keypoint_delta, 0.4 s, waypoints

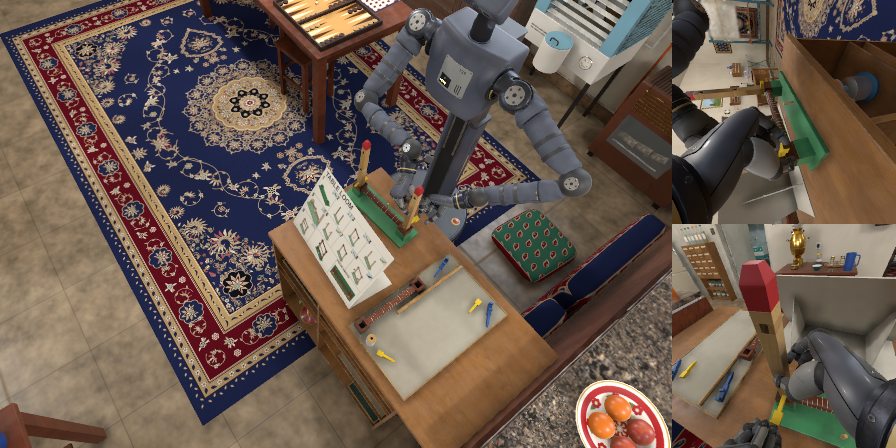R 327 1321 820, 41 74 -53, -77 -3 -64, 1, tips 16 37 123, 16 62 125, 7 45 63, -10 42 56, -22 42 51. L 395 1413 848, -57 66 -49, 66 1 -76, 11, tips 15 -27 125, 16 -62 124, 7 -43 73, -10 -41 65, -22 -41 58. Base. Camera 1499, 4 87 50, 100 -4 0

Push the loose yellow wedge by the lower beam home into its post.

R503510501502500503509501508t504533481i507463479m500500500r500499501l501499500 L496500495501498494494497501t500499500i498492502m500500499r500500500l501501501
